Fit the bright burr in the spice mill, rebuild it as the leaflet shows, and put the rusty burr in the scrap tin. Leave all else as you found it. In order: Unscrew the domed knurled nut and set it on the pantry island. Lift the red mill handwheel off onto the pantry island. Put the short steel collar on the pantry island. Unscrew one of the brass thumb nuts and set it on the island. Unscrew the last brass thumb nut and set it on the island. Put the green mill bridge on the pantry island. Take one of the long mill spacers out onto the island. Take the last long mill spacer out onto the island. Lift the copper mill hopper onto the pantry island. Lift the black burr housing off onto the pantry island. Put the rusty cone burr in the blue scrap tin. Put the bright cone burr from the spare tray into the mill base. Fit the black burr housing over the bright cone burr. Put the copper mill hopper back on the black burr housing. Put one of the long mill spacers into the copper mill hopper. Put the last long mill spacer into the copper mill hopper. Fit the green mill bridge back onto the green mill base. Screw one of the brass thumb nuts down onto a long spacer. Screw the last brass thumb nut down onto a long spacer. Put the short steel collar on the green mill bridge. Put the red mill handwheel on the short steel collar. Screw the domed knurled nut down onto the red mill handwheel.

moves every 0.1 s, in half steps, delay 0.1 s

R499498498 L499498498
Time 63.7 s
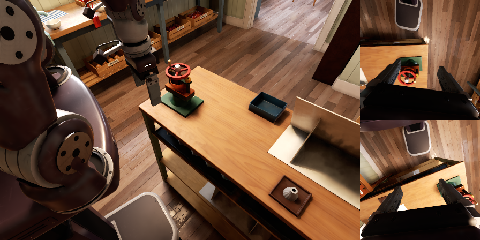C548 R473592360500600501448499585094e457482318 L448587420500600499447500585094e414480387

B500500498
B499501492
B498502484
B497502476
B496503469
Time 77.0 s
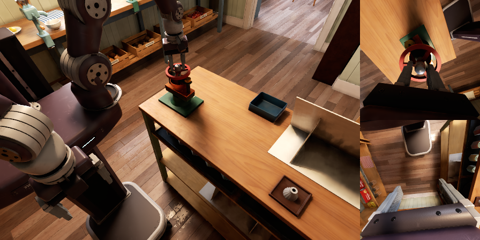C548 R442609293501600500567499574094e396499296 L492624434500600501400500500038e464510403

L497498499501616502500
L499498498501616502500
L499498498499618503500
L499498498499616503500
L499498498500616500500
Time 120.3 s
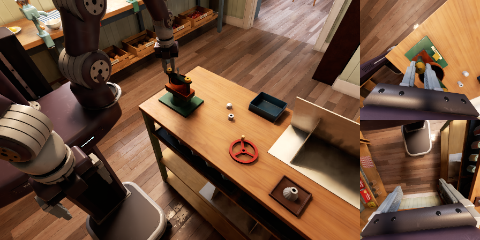C548 R442608293501600500567499574094e396500296 L482633443500600500600500504025e461517412

L499498498501382497500
L499498498501382497500
L499498498501384497500
L499498498502384499500
L499498498502384499500
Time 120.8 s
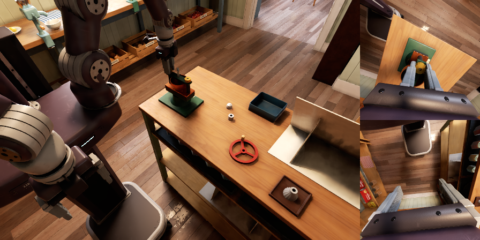C548 R442608294501600500567499574094e396500296 L482633443500600500540500591025e461517412

L499498498502384499500
L499498498502384499500
L499498498501384497500
L499498498501382497500
L499498498501384497500
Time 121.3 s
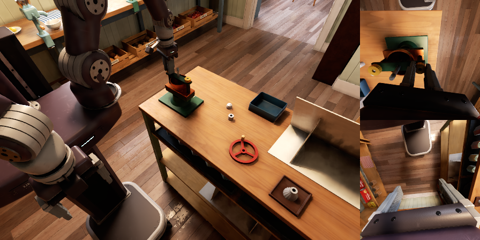C548 R442608293501600500567499574094e396500296 L482633443500600500436500577025e461517412

L499498498501384497500
L499498498501382497500
L497498499501382497500
L497498499501384497500
L497498499501384497500
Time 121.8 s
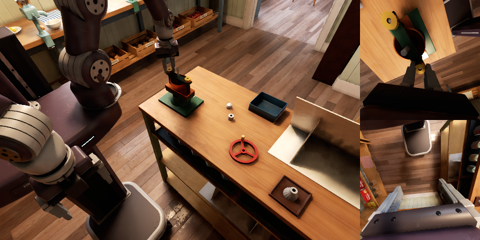C548 R442609293501600500567499574094e396500296 L482633443499600500403499476025e461517412

L497498499501384497500
L497498499501384497500
L497498499502384499500
L497498499502382499500
L497498499502384499500
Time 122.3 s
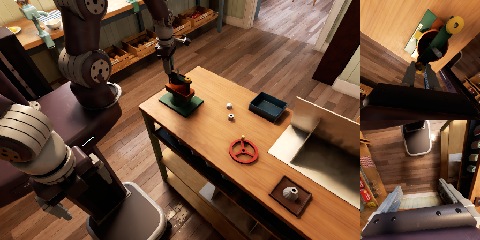C548 R442609293501600500567499574094e396500296 L482632443500600499479499402025e461517412

L497498499502384499500
L497498499502392499500
L497498499502432499500
hold
hold
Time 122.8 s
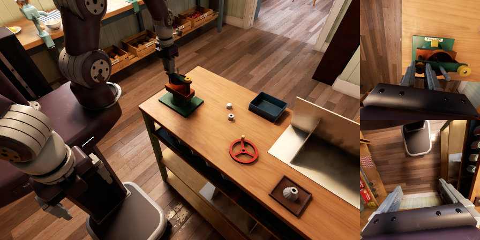C548 R442609293501600500567499574094e396500296 L482632443500600500567500426025e461517412

hold
L497498499503550501515
L497498499503600501513
L499498498501616502500
L499498498501618502500
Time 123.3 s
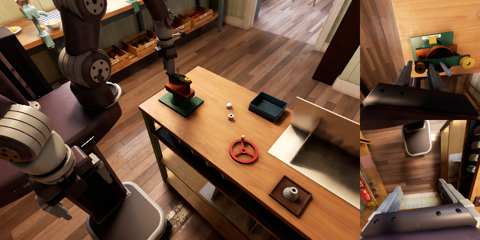C548 R442608294501600500567499574094e396500296 L482632444500600500537500407038e461517411

L499498498500618500500
L499498498498616501500
L500498500499616503500
L499498498501618502500
L499498498500616500500
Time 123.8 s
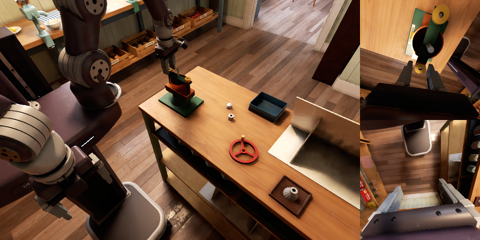C548 R442608294501600500567499574094e396500296 L482632444499600500433500426038e461517411

L499498498500616500500
L499498498501616502500
L499498498499616503500
L499498498499616503500
L499498498500618500500
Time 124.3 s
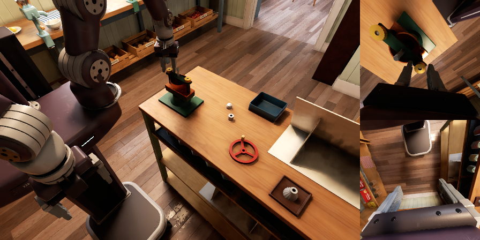C548 R442608293501600500567499574094e396500296 L482632444500600500404500528038e461517411

L498498497500616500500
L498498497501618502500
L499498498501618502500
L499498498501616502500
L499498498501616502500
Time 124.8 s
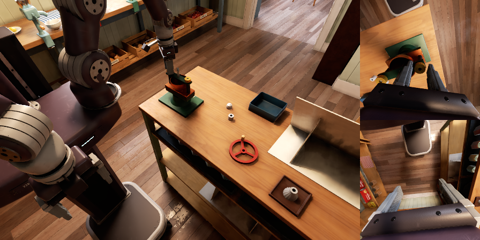C548 R442608293501600500567499574094e396500296 L482632443500600500484500599038e461517411

L499498498501616502500
L499498498499618503500
L499498498499616503500
L499498498500616500500
L499498498500600500462
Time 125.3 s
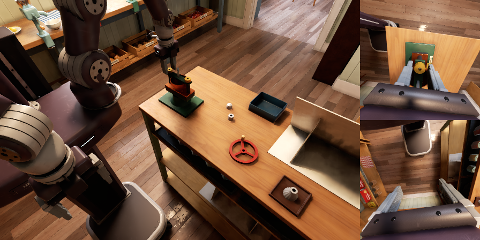C548 R442608294501600500567499574094e396500296 L482632444499600500582500557038e461517411

L497498499500518500500
L499498498502428499500
L499498498502390499500
L499498498501382497500
L499498498501382497500
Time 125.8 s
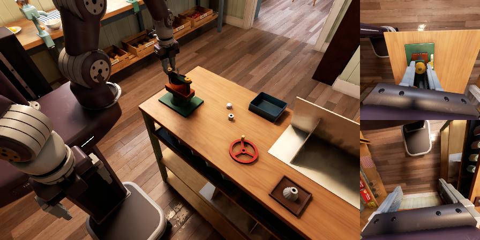C548 R442608293501600500567499574094e396500296 L482632443499600500578500563027e461517411

L499498498501382497500
L499498498501384497500
L500498500501384497500
L500498500502382499500
L500498500502384499500
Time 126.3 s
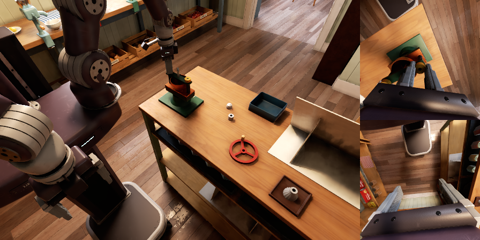C548 R442608293501600500567499574094e396500296 L482632443500600500477500597027e461517411

L500498500501384497500
L500498500501384497500
L500498500501382497500
L500498500501384497500
L500498500501382497500
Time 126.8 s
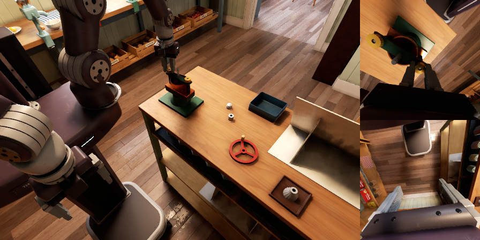C548 R442609293501600500567499574094e396500296 L482632443499600500402499522027e461517411

L498498501501384497500
L498498501501382497500
L498498501503382498500
L498498501503384498500
L497498499503384498500
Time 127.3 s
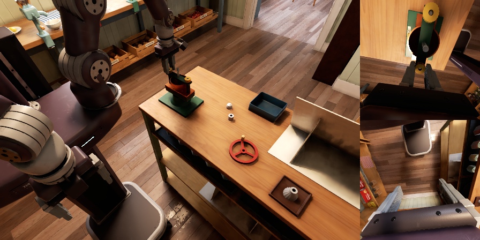C548 R442609293501600500567499574094e396500296 L482632443499600500438499421027e461517411

L497498499503384498500
L497498499502382499500
L497498499502382499500
L497498499502392499500
L497498499502434499500
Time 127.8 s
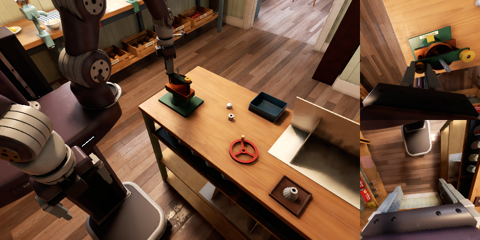C548 R442609293501600500567499574094e396500296 L482632443500600500544500410027e460517411

L497498499502478499500
hold
hold
L499498498500550500514
L499498498501600502511
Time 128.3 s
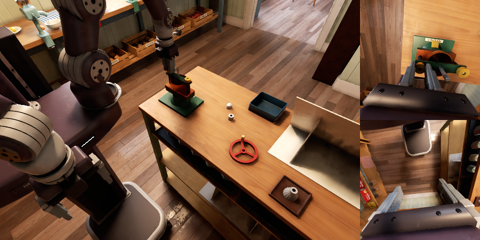C548 R442609293501600500567499574094e396500296 L482632443500600500568500427027e460517411

L497498499501616502500
L499498498501616502500
L499498498498616501500
L499498498498618501500
L499498498500618500500
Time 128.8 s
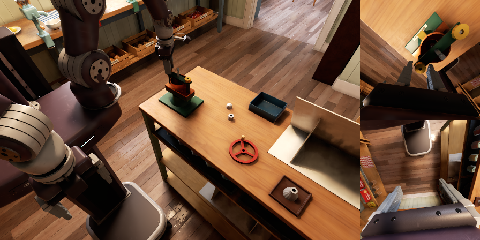C548 R442608294501600500567499574094e396500296 L482632444500600500472500404038e460517411

L499498498501616502500
L498498497501616502500
L499498498500616500500
L499500498498616501500
L499500498499616503500
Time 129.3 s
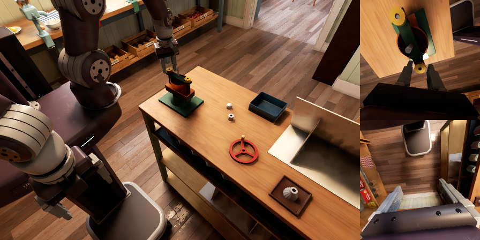C548 R442608293501600500567499574094e396500296 L482632444500600500400500495038e460517411

L499498498501616502500
L499496498500618500500
L499498498500618500500
L499498498501616502500
L499498498501616502500
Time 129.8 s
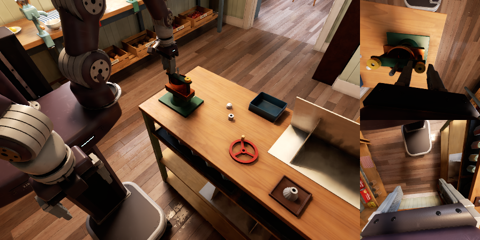C548 R442608293501600500567499574094e396500296 L482632444500600500443500582038e460517411

L499498498501616502500
L499498498501616502500
L499498498501618502500
L499498498500618500500
L498498497500616500500
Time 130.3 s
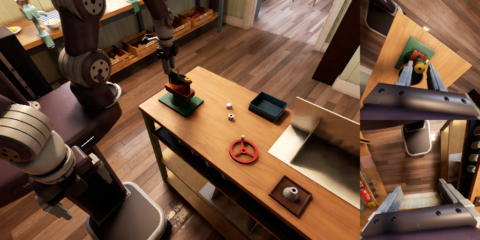C548 R442608294501600500567499574094e396500296 L482632444500600501549500587038e461517411

L497498499501616502500
L499498498501600502462
L499498498500518500500
L499498498500428500500
L499498498502390499500
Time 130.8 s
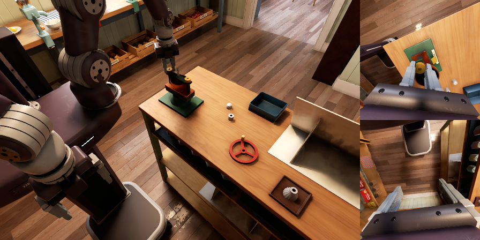C548 R442608294501600500567499574094e396500296 L482632444500600500597500526026e460517411

L499498498501384497500
L499498498499384498500
L499498498499382498500
L499498498501382497500
L500498500501384497500
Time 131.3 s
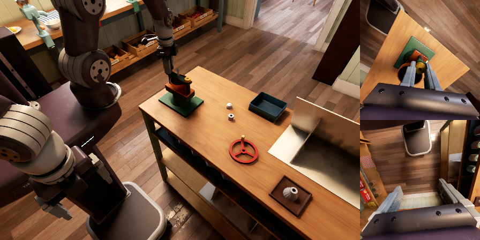C548 R442608293501600500567499574094e396500296 L482632443499600500521500598025e460517411

L500498500501384497500
L500498500501382497500
L500498500501382497500
L500498500501384497500
L500498500502384496500
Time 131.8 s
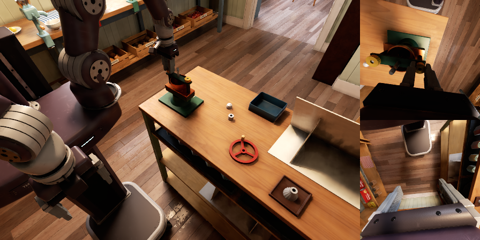C548 R442609293501600500567499574094e396500296 L482632443499600500421499562025e461517411

L500498500503384498500
L500498500501384497500
L498498501501384497500
L498498501502384499500
L498498501502382499500
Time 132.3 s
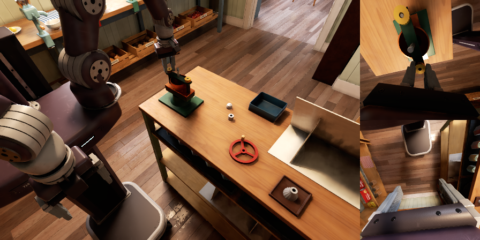C548 R442609293501600500567499574094e396500296 L482632443499600500410499456025e460517411

L498498501502382496500
L497498499503384498500
L497498499502384499500
L497498499502382499500
L497498499502382499500
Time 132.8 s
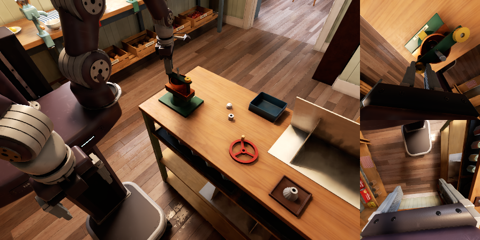C548 R442609294501600500567499574094e396500296 L482632443500600499500499400025e460517411

L497498499502392499500
L497498499502434499500
L497498499502476499500
hold
hold
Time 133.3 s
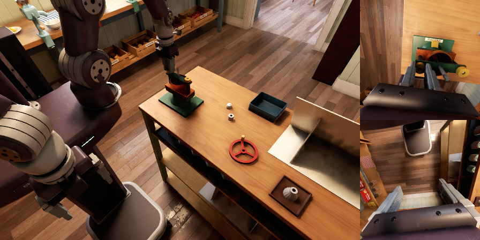C548 R442609293501600500567499574094e396500296 L482632444500600499569500427025e460517411

L499498498503550501514
L499498498503600501513
L499498498501616502500
L497498499501618502500
L497498499501618502500
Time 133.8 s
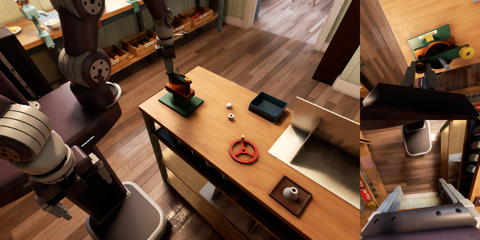C548 R442608294501600500567499574094e396500296 L482632443500600500517500401027e460517411

L499498498500616500500
L499498498500618500500
L499498498501618502500
L499498498501616502500
L499498498500616500500
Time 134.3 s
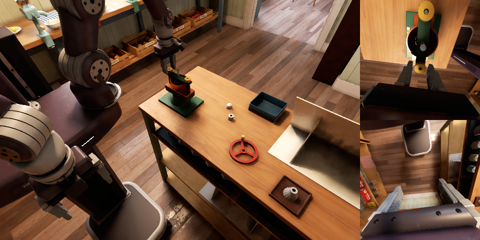C548 R442608294501600500567499574094e396500296 L482632444500600500418500443038e460517410

L499498498498616501500
L499498498499616503500
L499500498501616502500
L499500498501616502500
L499498498501618502500
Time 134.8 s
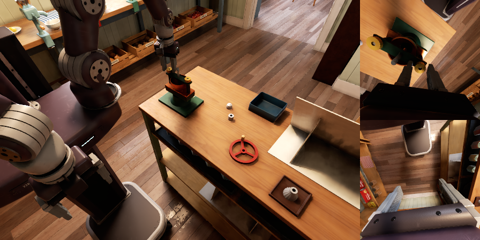C548 R442608294501600500567499574094e396500296 L482632444500600500413500549038e460517411

L499498498500616500500
L499498498500616500500
L497498499501618502500
L499498498501616502500
L499498498499616503500
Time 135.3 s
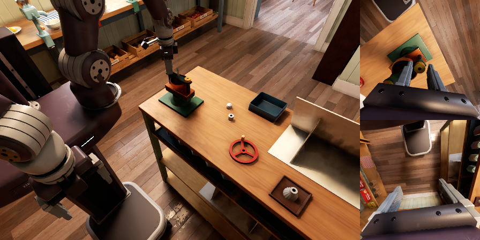C548 R442608294501600500567499574094e396500296 L482632444500600500518500598038e460517411

L499498498501616502500
L499498498500616500500
L498498497501618502500
L499498498501600502462
L499498498500518500500
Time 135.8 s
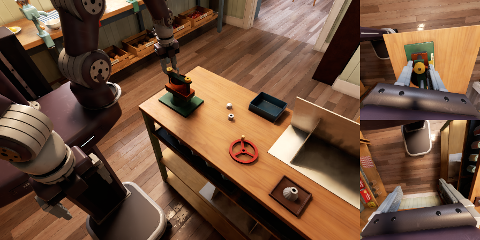C548 R442608294501600500567499574094e396500296 L482632444500600500593500538038e460517411

L500498500501428497500
L500498500501388497500
L500498500501382497500
L500498500501384497500
L500498500502384499500
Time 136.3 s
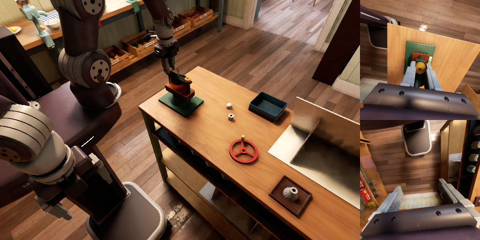C548 R442608293501600500567499574094e396500296 L482632443499600500561500579025e460517411

L500498500502382499500
L500498500501382497500
L500498500502384499500
L500498500502384499500
L500498500502384499500
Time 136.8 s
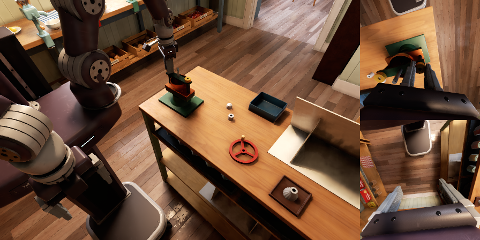C548 R442608293501600500567499574094e396500296 L482632443499600500456500590025e460517411

L500498500502384499500
L500498500503382498500
L500498500503382498500
L500498500501384497500
L500498500501384497500
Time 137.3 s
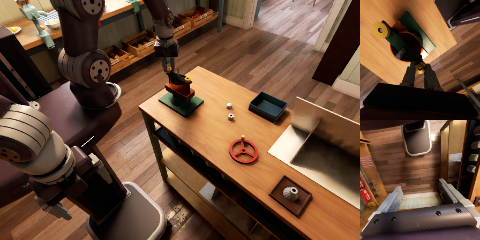C548 R442608293501600500567499574094e396500296 L482632443499600500400499499025e460517411

L500498500501384497500
L500498500502384496500
L500498500503382498500
L500498500502382499500
L500498500502384499500
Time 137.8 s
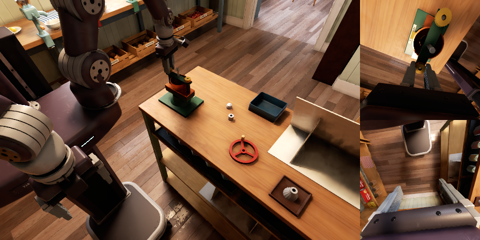C548 R442608293501600500567499574094e396500296 L482632443499600500457499410025e460517411

L500498500503384498500
L500498500503382498500
L500498500502390499500
L500498500502432499500
hold
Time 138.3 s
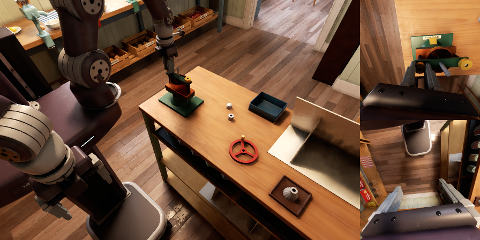C548 R442608293501600500567499574094e396500296 L482632443500600499561500421025e460517411

hold
L500498500502500499500
L500498500502508499515
L500498500502550499513
L499498498501594502500
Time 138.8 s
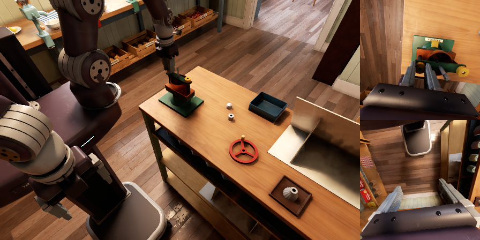C548 R442608293501600500567499574094e396500296 L482632443500600500567500426027e460517411

L496498498501614502500
L498498497500618500500
L499498498500616500500
L499498498500618500500
L499498498501616502500
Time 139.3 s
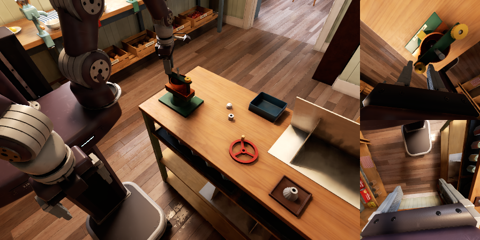C548 R442608293501600500567499574094e396500296 L482631444500600500471500404038e460517410

L499498498501616502500
L499498498499616503500
L498498497498616501500
L499498498500618500500
L497498499501618502500
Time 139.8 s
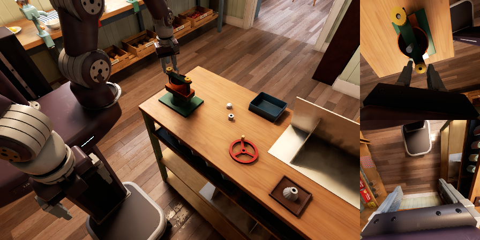C548 R442608294501600500567499574094e396500296 L482631444500600500401500484038e460517410

L499498498501616502500
L499498498499616503500
L499498498499618503500
L499498498500618500500
L499498498500616500500
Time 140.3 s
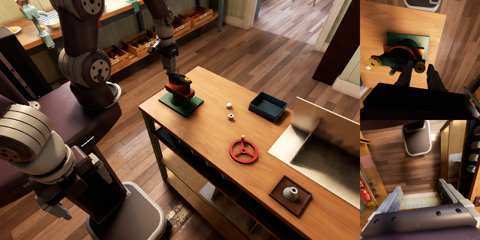C548 R442608294501600500567499574094e396500296 L482631444500600500443500582038e460517410

L499498498501616502500
L499498498501618502500
L499498498501618502500
L499498498501616502500
L499498498500616500500
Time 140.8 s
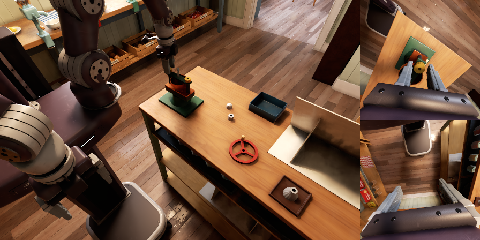C548 R442608294501600500567499574094e396500296 L482631444500600500549500587038e460517410

L499498498500616500500
L497498499501600502462
L498498497500518500500
L499498498500430500500
L499498498500390500500
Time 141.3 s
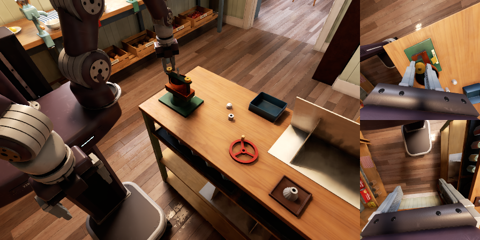C548 R442608294501600500567499574094e396500296 L482631444500600500597500526027e460517410

L501498497501382497500
L501498497501380497500
L502498499501382497500
L502498499501384497500
L502498499501384497500
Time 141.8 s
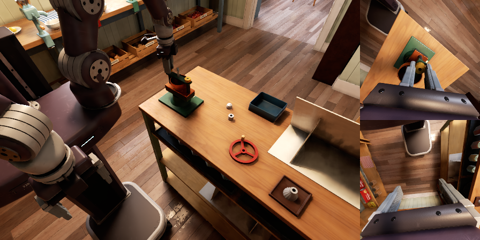C548 R442608294501600500567499574094e396500296 L482631443500600500521500598027e460517410

L502498499501382497500
L500498500501384497500
L501498502501384497500
L501498502502384499500
L501498502501382497500
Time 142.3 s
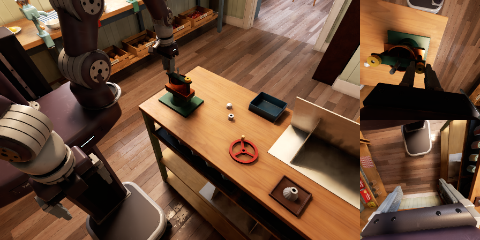C548 R442609293501600500567499574094e396500296 L482631443499600500422500562027e460517410

L501498502501382497500
L499498503502384499500
L499498503501384497500
L498498501502382496500
L498498501503384498500
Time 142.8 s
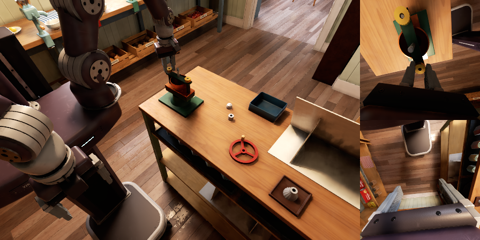C548 R442609293501600500567499574094e396500296 L482631443499600499410499456027e460517410

L498498501502384499500
L498496501502384499500
L498494501502382499500
L497494499502382499500
L497492499502384499500
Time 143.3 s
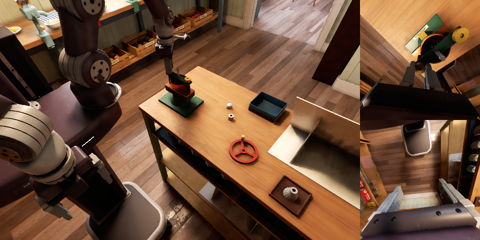C548 R442609294501600500567499574094e396500296 L482631443499600499501499400027e460517410

L497494499502392499500
L499496498502434499500
L499498498500476500500
hold
hold
